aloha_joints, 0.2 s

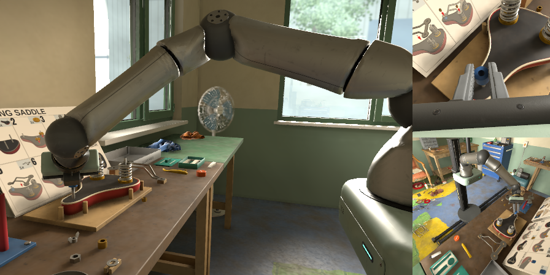R joints 18 68 41 82 -114 68 -57, 754 -57 103, 53 -61 -58, -75 -66 0, 19. Torso joints 556. Base. Camera 269 483 313, 25 -96 -15, -97 -26 3
[0.310, 1.183, 0.723, 1.433, -1.991, 1.186, -0.987, 0.17, 0.556, 0.000, 0.000, 0.000]

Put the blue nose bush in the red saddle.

[0.312, 1.216, 0.729, 1.422, -2.018, 1.193, -0.977, 0.00, 0.556, 0.000, 0.000, 0.000]
